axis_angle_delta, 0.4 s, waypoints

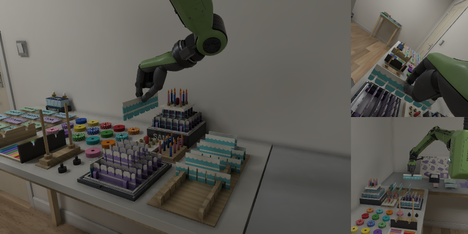R 371 -426 229, 4 31 -95, 10 95 31, 0, tips 21 52 120, 21 63 128, 6 40 64, -10 38 59. Base. Camera -161 -729 367, 88 37 -29, 39 -92 0

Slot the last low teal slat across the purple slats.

position: 0.0 -0.1 -10.4; rotation: 0.86 0.31 0.40 0.4; thumb: 0.1 0.8 -0.4; index: 0.0 -0.9 -0.2; middle: 0.0 0.0 0.0; ring: 0.0 0.0 0.0
base: 0.0 0.0 0.0
